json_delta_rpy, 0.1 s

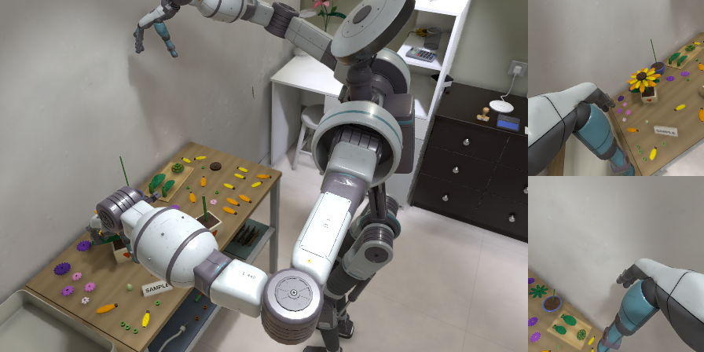R 805 -133 632, 0 0 -100, 100 0 0, 119, tips 21 -14 152, 30 130 154, 6 130 155. L 596 540 368, -3 1 -100, -96 28 4, 119, tips 21 14 152, 30 -130 154, 6 -130 154. Base. Camera -27 1146 1271, 24 -73 -64, -95 -31 0

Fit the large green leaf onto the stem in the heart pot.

{"left": {"position": {"x": 1.6, "y": -17.9, "z": -13.7}, "rotation": {"roll": 0.0, "pitch": -0.7, "yaw": -2.4}}}
